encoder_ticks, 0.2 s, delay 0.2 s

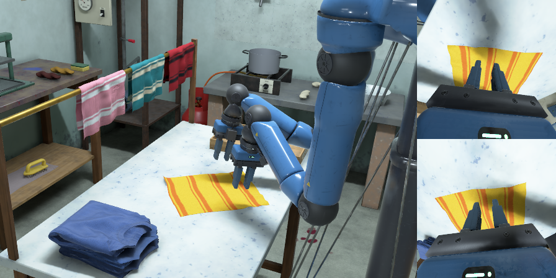R joints -10 4 115 5 -110 -114, 469 -130 79, 15 11 -98, -79 -58 -18, 28. L joints -40 -5 126 -7 -115 -17, 343 30 80, 15 2 -99, 79 59 13, 26. Torso joints 670. Base. Camera -15 1239 759, 33 -86 -39, -92 -38 5
1936,2098,3356,2103,800,749,28,1595,1993,3478,1968,739,1854,26,670,0,0,2048

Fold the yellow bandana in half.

1873,2241,3159,2080,821,778,28,1749,2038,3422,1988,751,1732,26,670,0,0,2048
